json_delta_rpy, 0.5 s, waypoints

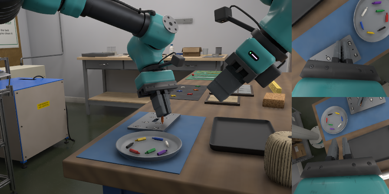R 695 -172 131, -13 68 -73, 99 14 -5, 14. L 768 5 45, -22 -46 -86, -91 43 1, 4. Camera 249 -349 224, 77 60 -22, 62 -79 -2

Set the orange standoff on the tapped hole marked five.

{"right": {"position": {"x": -0.1, "y": -0.1, "z": 0.0}}, "left": {"position": {"x": -0.5, "y": -0.4, "z": -3.7}, "rotation": {"roll": 0.0, "pitch": 0.1, "yaw": 0.1}, "grip": 0.21}}
